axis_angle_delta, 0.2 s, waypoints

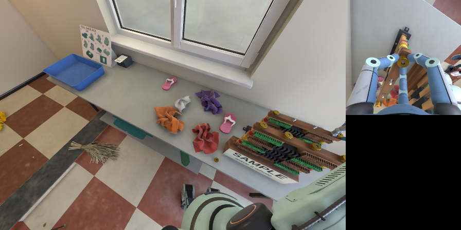R 382 -531 249, 0 0 -100, -90 43 0, 22, tips 0 -19 147, 16 9 146, -17 9 147. Base. Camera 42 220 774, 54 8 -84, 14 -99 0

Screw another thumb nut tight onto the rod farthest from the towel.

position: 0.0 0.0 0.0; rotation: 0.00 0.00 -1.00 16.5; gripper: 0.8; thumb: 0.0 0.3 -0.1; index: -0.3 -0.1 -0.1; middle: 0.3 -0.3 -0.1
base: 0.0 0.0 0.0
